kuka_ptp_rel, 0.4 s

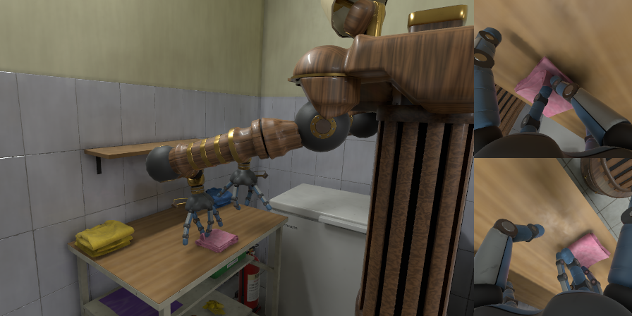R joints 49 84 -105 117 77 -79 -20, 584 -185 133, 0 0 -100, 0 100 0, 50, tips 0 -35 179, 146 0 158, 0 35 179, -146 0 157. L joints 22 74 -102 83 86 -82 -118, 648 24 47, -21 0 -98, 98 0 -21, 1, tips 0 7 182, 115 0 177, 0 -14 182, -116 0 177. Torso joints 383. Base. Camera -132 897 592, 56 -81 -17, -82 -58 3

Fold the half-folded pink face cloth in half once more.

R: GRIP(50.5)
L: PTP_REL {A1 0.47, A2 0.09, A3 0.08, A4 0.17, A5 0.01, A6 -0.19, A7 -0.31}
L: GRIP(0.0)
